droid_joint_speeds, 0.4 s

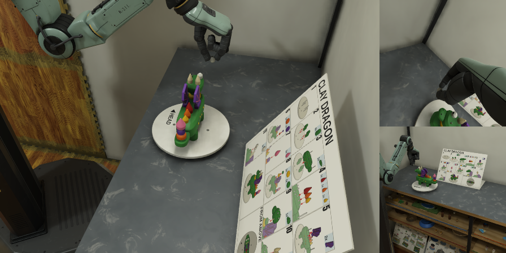R joints 26 15 112 2 -90 -3, 595 -220 184, 1 -1 -100, 93 -37 1, 1, tips 19 41 149, 22 70 150, 8 53 81, -13 50 71. Torso joints 704. Base. Camera 251 -992 715, 24 68 -69, 94 -34 -1

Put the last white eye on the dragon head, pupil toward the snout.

[0.57, 0.04, 0.02, 0.94, -0.39, -1.22, 1.00, 0.000, 0.000, 0.000, 0.000, 0.000, 0.000, 0.000, 0.000, 0.000, 0.000, 0.000, 0.000, 0.000, 0.000, 0.000, 0.000]
